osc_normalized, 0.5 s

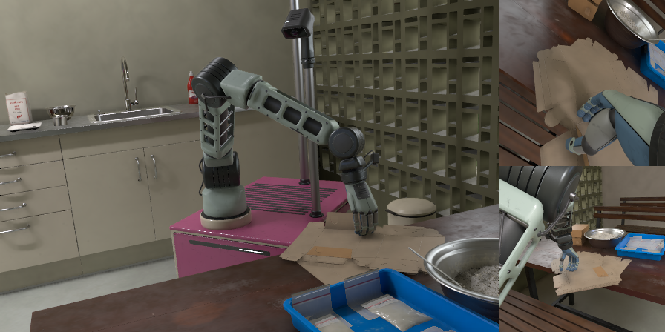R 535 548 26, -32 -23 -92, 63 68 -39, 37, tips 13 14 105, 17 63 105, 3 63 105, -10 66 102, -23 67 92. Camera 1699 931 478, -83 -51 -22, -50 86 -8

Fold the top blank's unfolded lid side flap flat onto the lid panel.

[-0.005, -0.013, 0.043, 0.197, -0.195, -0.139, -1.00, 0.000, -0.106, 0.002, -0.002, 0.148, -0.022, 0.003, 0.183, -0.024, 0.000, 0.108, 0.000, 0.000, 0.094, -0.025]
